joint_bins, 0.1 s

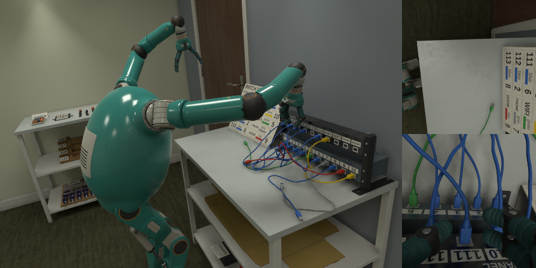R joints 88 80 -49 73 98 -94 -72, 575 -407 990, 11 18 -98, 1 98 18, 29, tips 0 -25 146, 12 21 147, -12 20 147. L joints 147 71 -80 92 -64 111 40, 457 206 1234, 17 5 -98, 95 -27 15, 126, tips 0 75 145, 12 -74 147, -12 -74 147. Torso joints 423. Base. Camera -367 -1172 1413, 49 80 -35, 82 -56 -11

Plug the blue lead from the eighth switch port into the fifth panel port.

124 143 124 141 137 132 117 54 128 129 128 128 128 128 128 128 128 128 128 128 128 128 128 128 255 128 128 128 128 128 128 128 128 128 128 128 128 128
